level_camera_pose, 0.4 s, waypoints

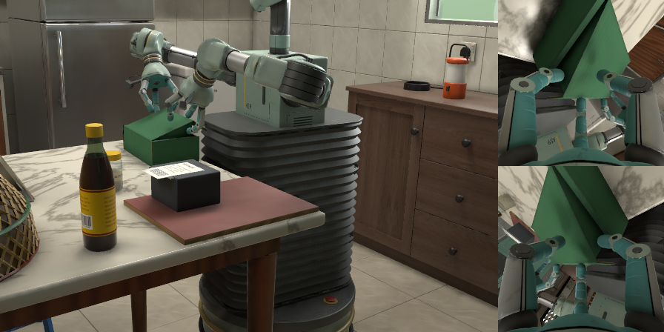R -260 336 1774, 20 80 -57, 69 29 66, 55, tips 0 -35 147, 31 18 147, -31 18 147. L -175 335 1628, -40 80 45, -91 -29 -29, 55, tips 0 35 147, 32 -19 146, -30 -17 146. Base. Camera 453, 1 27 96, 100 -2 0
R435584693520580443569529566055t500500500i500500500m500500500 L456584657460580545409471471055t500500500i500500500m500500500 B500500500

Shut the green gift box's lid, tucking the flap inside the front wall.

R432576692520580444569529566054i499499500 L453576656461581544409471471054i499501500
